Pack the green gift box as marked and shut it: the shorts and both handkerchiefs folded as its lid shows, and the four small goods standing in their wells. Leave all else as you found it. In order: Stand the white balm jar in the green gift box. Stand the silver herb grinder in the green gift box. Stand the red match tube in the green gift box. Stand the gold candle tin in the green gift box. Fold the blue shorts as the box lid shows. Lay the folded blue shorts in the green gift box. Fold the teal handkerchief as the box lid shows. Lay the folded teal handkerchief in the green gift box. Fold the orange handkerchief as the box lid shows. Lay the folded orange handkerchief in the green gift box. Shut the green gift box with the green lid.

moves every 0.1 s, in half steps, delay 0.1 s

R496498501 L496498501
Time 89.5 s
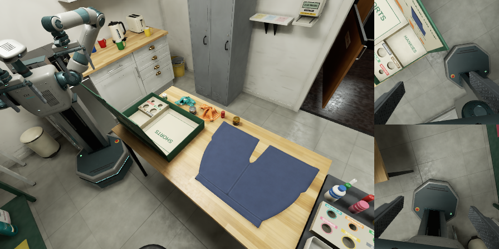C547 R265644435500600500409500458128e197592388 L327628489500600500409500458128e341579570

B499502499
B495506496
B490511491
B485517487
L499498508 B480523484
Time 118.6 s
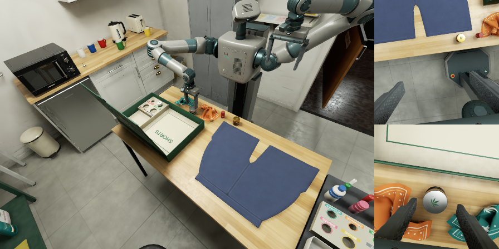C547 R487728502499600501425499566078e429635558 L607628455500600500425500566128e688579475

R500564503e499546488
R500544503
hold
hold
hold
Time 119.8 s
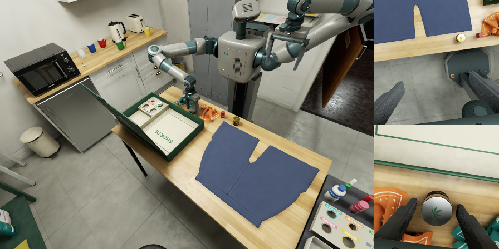C547 R487739502500600500425500566078e428643556 L607628455500600500425500566128e688579475

R501498502500500500496
hold
hold
R500500503500500500496
hold
R500500503500500500496
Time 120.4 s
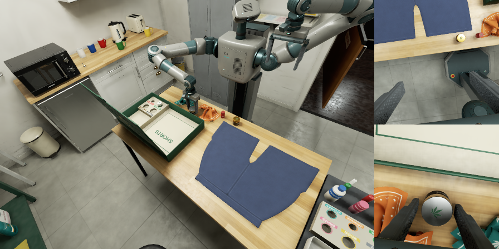C547 R487739502500600500425500566070e428643556 L607628455500600500425500566128e688579475

R501498502
R501498502500500500496
hold
R500498503500500500496
hold
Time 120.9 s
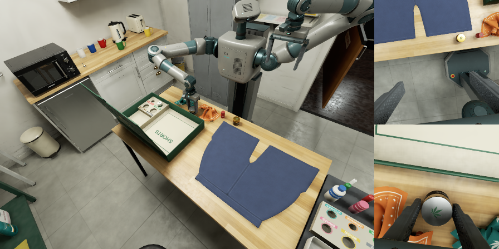C547 R487739502500600501425500566058e428643555 L607628455500600500425500566128e688579475

R500498503500500500496
hold
R501498502500500500496
hold
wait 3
R501456502
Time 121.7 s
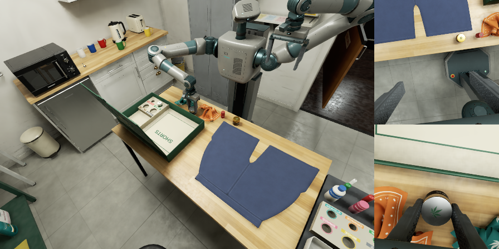C547 R487739502500600501425499566055e428643555 L607628455500600500425500566128e688579475

R498414501
R488398504
R478410507e499442538
R469424506e497450542
R460432503500500500500
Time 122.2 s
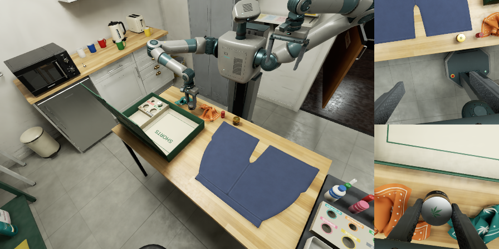C547 R485723503500600500425500566055e428631562 L608628455500600500425500566128e688579475

R438454505
R412476507
R395494511
R390498512e485514569
R389498513e489512564
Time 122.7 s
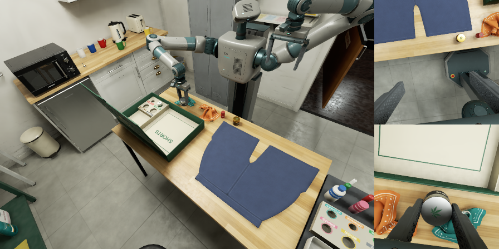C547 R470715503501600500425500566055e426630574 L607628455500600500425500566128e688579475

R389498510e493508553
R389498510
R391498509
R389498510
R389498510
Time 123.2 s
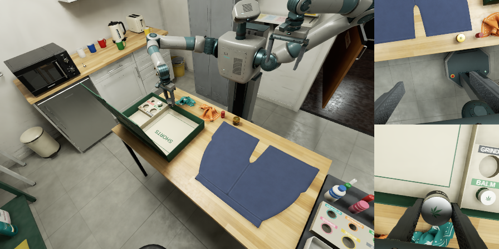C547 R445715505501600500425500566055e424633586 L607628455500600500425500566128e688579475

R389498510
R391496509
R391496509e499504506
R395500508
R418520508
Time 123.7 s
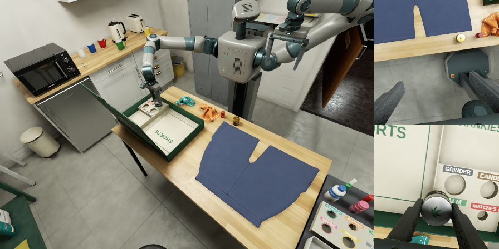C547 R417716507501600500425500566055e424636591 L607628456500600500425500566128e688579475

R445540504
R474548502
R491546502
R500542500
R503540500
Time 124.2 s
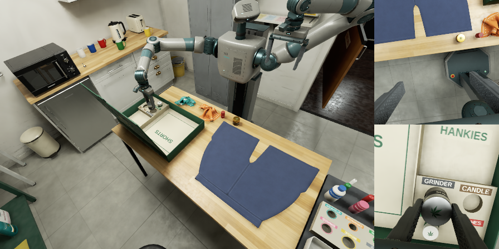C547 R407724508500600500425500566055e423640590 L607628455500600500425500566128e688579475

R503526500
hold
R501500502
hold
hold
hold
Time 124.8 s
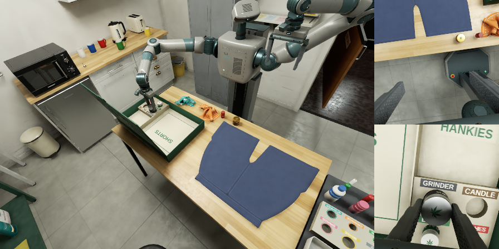C547 R407729508500600500425500566055e423643590 L607628456500600500425500566128e688579475

hold
R504498502
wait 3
R503498500
R502502499
R502506499
R503508500
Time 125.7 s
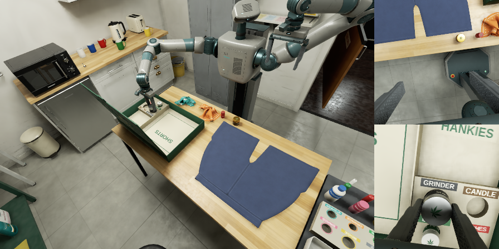C547 R407730508500600500425500566055e423643589 L607628456500600500425500566128e688579475

R501510502
R501510502
R501510502
R503510500
R503512500
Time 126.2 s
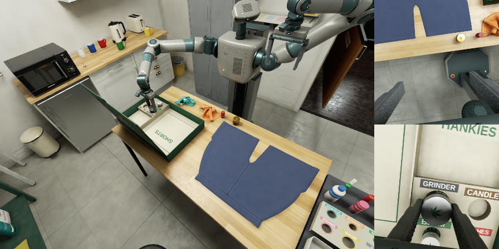C547 R407732508500600500425500566055e422644589 L607628456500600500425500566128e688579475

R501510502
R501506502
hold
hold
hold
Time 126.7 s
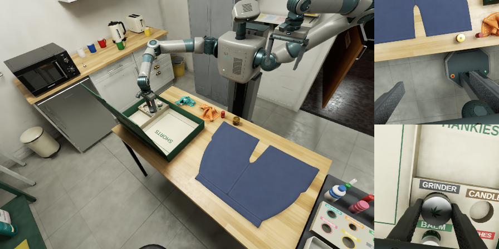C547 R407735508500600500425500566055e422645589 L607628456500600500425500566128e688579475

R501498502500500500513
hold
hold
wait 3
R501458502e502476503
R507420499500500500496e504458502
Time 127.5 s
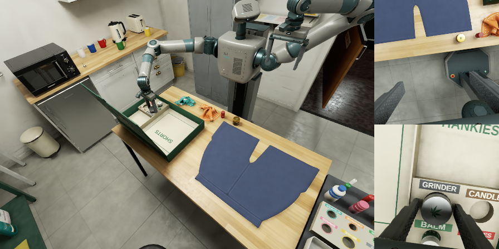C547 R407735508500600500425500566068e422646589 L607628455500600500425500566128e688579475

R536402495
R570416489
R597448485500500500496
R611476483
R618494479
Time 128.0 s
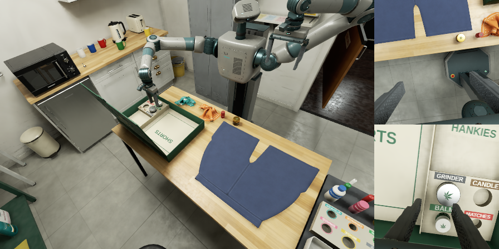C547 R417718506500600500425500566060e423637590 L607628456500600500425500566128e688579475

R621498480e505482464
R622500481
R622500481
R622500481
R621500480
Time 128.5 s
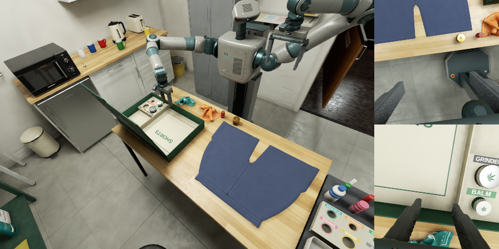C547 R444718501499600500425499566060e424633582 L607628455500600500425500566128e688579475

R619500481e513486429
R619500481
R621500483
R622500481
R621500480e530488408
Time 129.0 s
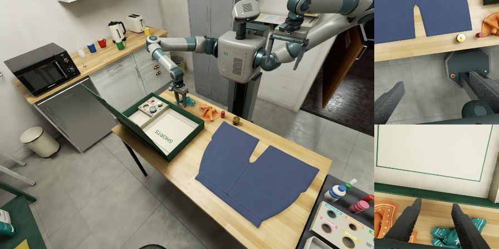C547 R474718496499600500425499566060e429630562 L607628455500600500425500566128e688579475

R619500481e538488402
R619500481e543486401
R621500483
R621500483
R621500483
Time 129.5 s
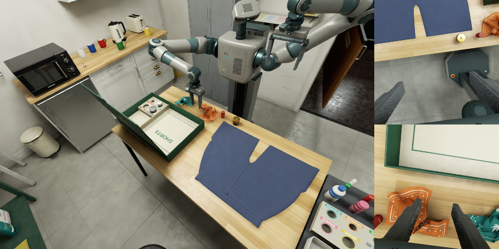C547 R498719492499600500425499566060e436627544 L607628455500600500425500566128e688579475

R618500482e568494402
R618500482e575492404
R619498481
R618502482
R612524484499500498496
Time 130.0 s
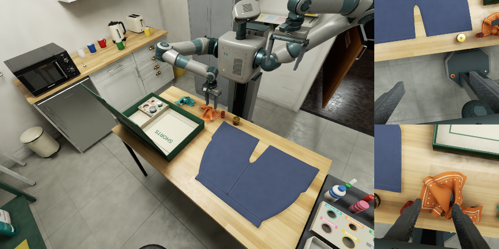C547 R528719487499600501425499566060e457625517 L607628455500600500425500566128e688579475

R596548487
R562564492499500498496
R529568498e526546468
R507568502
R500562503
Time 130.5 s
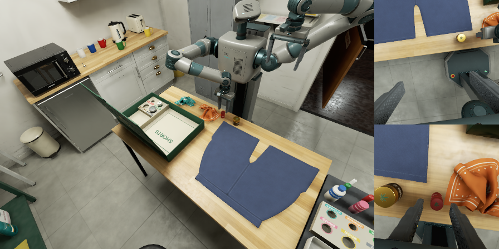C547 R544729484499600501425499566052e467633505 L608628455500600500425500566128e688579475

R500542503
hold
R501504502500498500497
hold
R500498503500500500500
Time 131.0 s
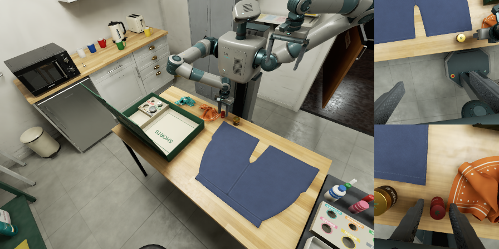C547 R544738484500600500425500566049e468639504 L607628455500600500425500566128e688579475

hold
hold
R500498503
hold
hold
R498498504
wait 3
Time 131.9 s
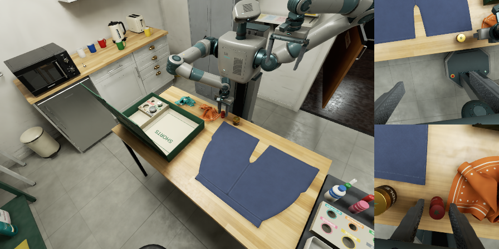C547 R544738484500600500425500566049e467639504 L607628455500600500425500566128e688579475

R500500503500500500496
hold
R500500503500500500496
R500498503
R500498503500500500496
hold
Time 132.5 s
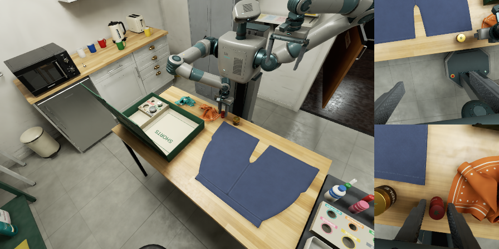C547 R544738484500600501425499566041e467639504 L607628455500600500425500566128e688579475

R500498503498500501496
hold
R501498502500500500496
hold
R500498503500500500496
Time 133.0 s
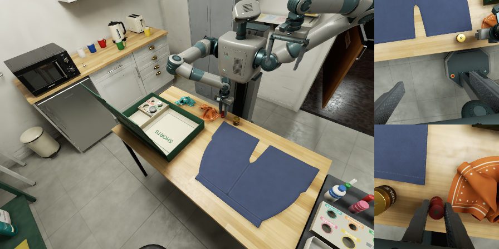C547 R544738484500600501425499566029e468639504 L607628455500600500425500566128e688579475

hold
R500498503499500498496
hold
R500500503500500500496
R500500503
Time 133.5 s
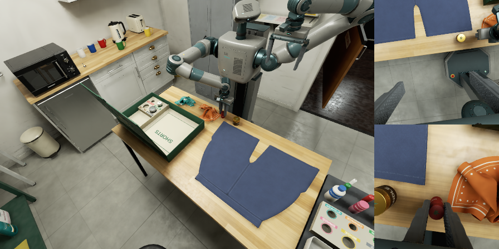C547 R544738484500600500425500566026e467639504 L607628455500600500425500566128e688579475

hold
hold
R500456503
R498414504
R489398506
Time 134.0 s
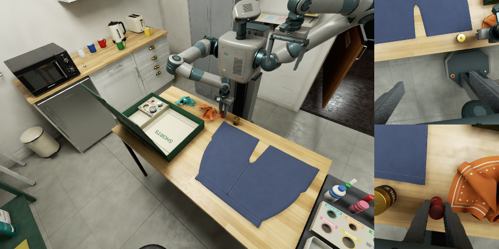C547 R544734484500600500425500566026e467634505 L607628455500600500425500566128e688579475

R479412512e479434534
R471424515
R462432517
R438454525
R413476535
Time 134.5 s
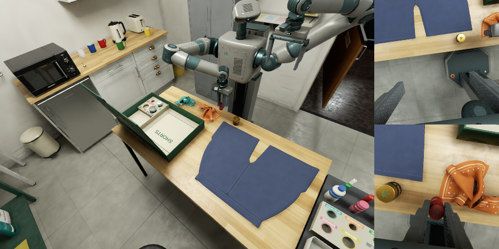C547 R538715486500600500425500566026e460622515 L607628455500600500425500566128e688579475

R393492545
R387498547e413508600
R387500547e420506605
R389500546e428506609
R389498546e433506615
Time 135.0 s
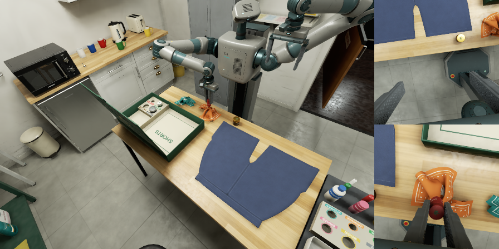C547 R516714495501600500425500566026e444623533 L607628455500600500425500566128e688579475

R389498546e439512618
R387498544e445518618
R387500544e452518621
R386500545e459518623
R387500547e467518621
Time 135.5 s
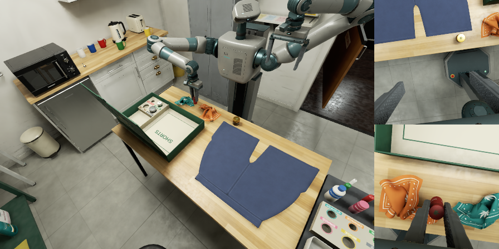C547 R488714505500600500425500566026e428627566 L607628455500600500425500566128e688579475

R389498546e475520615
R389498546e483518609
R389498546e488520605
R389498546e495518598
R390498544
